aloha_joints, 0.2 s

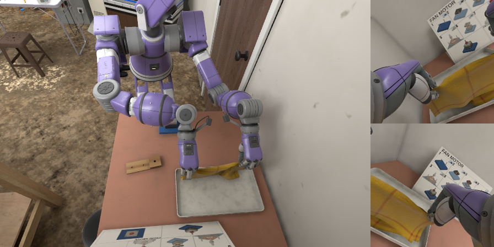R joints 116 7 -84 72 39 -82 77, 674 35 921, 15 -3 -99, 97 -18 15, 2, tips 14 36 123, 18 49 125, 4 56 123, -12 47 122. L joints 81 17 -7 82 22 -84 0, 696 241 924, 15 -1 -99, -98 10 -16, 1, tips 17 -31 124, 23 -46 124, 5 -48 125, -13 -47 122. Torso joints 350. Base. Camera 914 -86 1564, -57 20 -80, 25 97 6
[1.414, 0.299, -0.120, 1.435, 0.376, -1.458, -0.003, 0.01, 0.017, -0.031, 0.124, 0.023, -0.046, 0.124, 0.005, -0.048, 0.125, -0.013, -0.047, 0.122, 2.028, 0.125, -1.466, 1.261, 0.674, -1.427, 1.344, 0.02, 0.014, 0.036, 0.123, 0.018, 0.049, 0.125, 0.004, 0.056, 0.123, -0.012, 0.047, 0.122, 0.350, 0.000, 0.000, 0.000]

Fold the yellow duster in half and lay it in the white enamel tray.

[1.395, 0.293, -0.119, 1.415, 0.373, -1.407, -0.010, 0.00, 0.016, -0.048, 0.119, 0.020, -0.037, 0.120, 0.005, -0.042, 0.122, -0.013, -0.047, 0.121, 2.019, 0.118, -1.472, 1.235, 0.656, -1.402, 1.342, 0.00, 0.016, 0.051, 0.118, 0.019, 0.037, 0.121, 0.004, 0.056, 0.123, -0.012, 0.047, 0.122, 0.350, 0.000, 0.000, 0.000]
